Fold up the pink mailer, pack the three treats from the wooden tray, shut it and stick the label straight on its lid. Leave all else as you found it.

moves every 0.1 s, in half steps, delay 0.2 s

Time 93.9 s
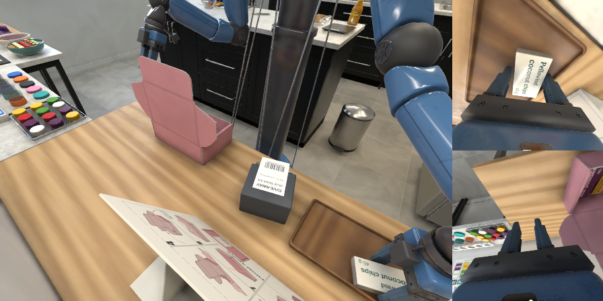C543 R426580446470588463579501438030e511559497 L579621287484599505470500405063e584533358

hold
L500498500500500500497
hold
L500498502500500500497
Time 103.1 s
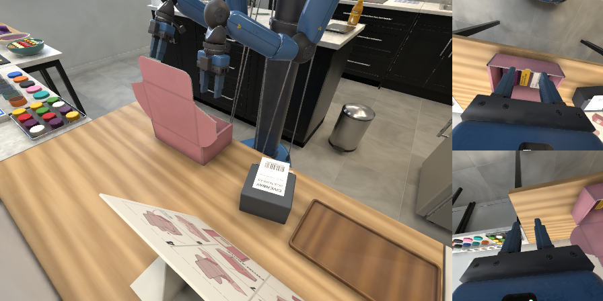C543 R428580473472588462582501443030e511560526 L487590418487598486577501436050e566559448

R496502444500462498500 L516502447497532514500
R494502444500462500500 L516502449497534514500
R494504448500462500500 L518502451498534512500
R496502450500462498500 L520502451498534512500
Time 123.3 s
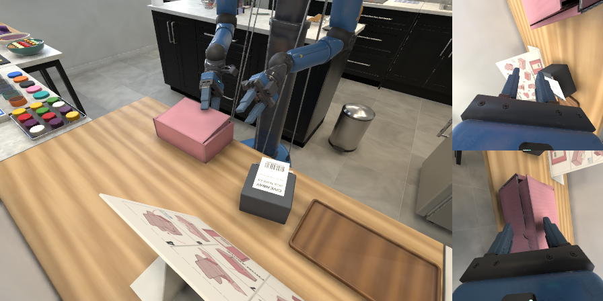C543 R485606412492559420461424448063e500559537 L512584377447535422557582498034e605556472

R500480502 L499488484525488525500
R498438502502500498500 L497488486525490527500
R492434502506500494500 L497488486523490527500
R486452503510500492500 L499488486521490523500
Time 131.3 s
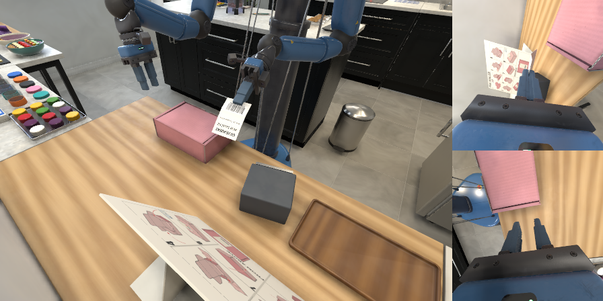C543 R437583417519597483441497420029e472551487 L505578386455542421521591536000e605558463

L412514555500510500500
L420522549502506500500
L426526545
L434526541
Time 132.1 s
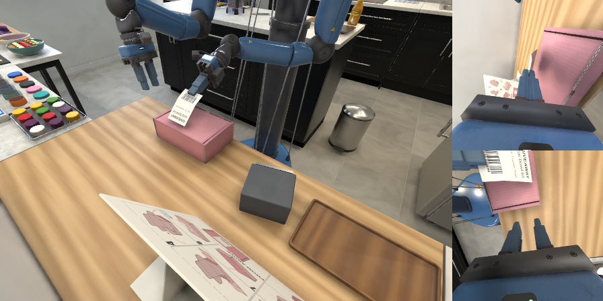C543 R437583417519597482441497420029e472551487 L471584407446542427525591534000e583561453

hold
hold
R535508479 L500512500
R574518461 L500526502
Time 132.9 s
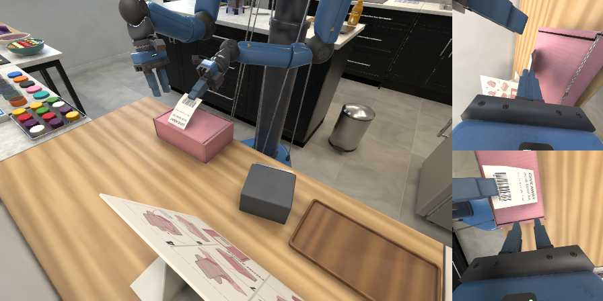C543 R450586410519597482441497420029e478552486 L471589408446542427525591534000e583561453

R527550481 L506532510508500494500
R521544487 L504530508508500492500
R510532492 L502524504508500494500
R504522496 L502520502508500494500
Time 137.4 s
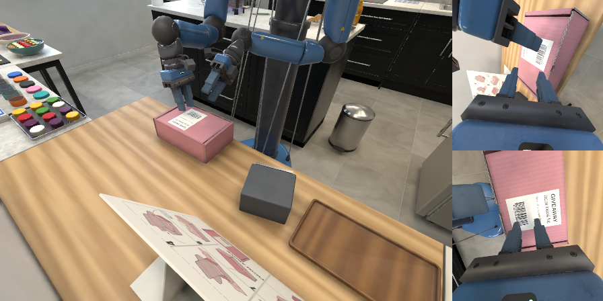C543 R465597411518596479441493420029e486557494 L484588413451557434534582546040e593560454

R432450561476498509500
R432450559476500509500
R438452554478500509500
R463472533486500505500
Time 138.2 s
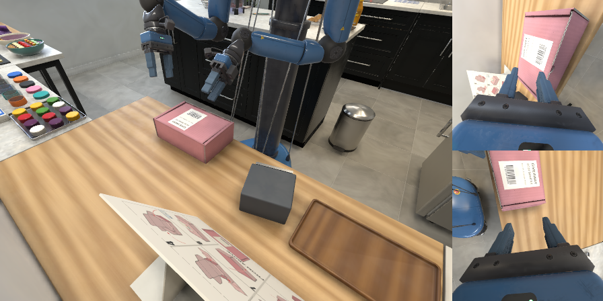C543 R444580431509588453444466425061e489560511 L484588413451557434534582546040e593560454

L500500500
hold
hold
hold
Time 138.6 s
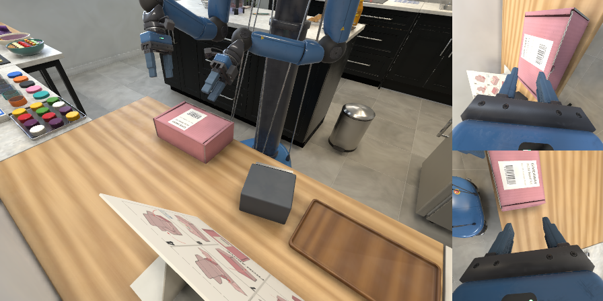C543 R444580431509588454444466425061e489560511 L484588413451557434534582546040e593560454

hold
hold
hold
hold
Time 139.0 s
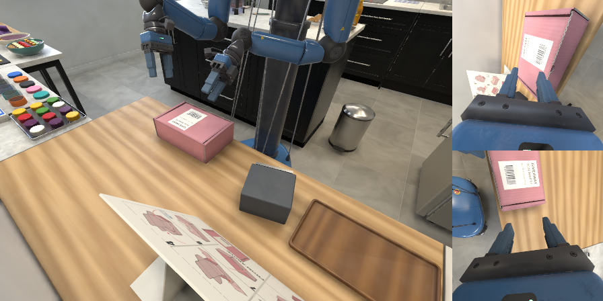C543 R444580431509588454444466425061e489560511 L484588413451557434534582546040e593560454

done
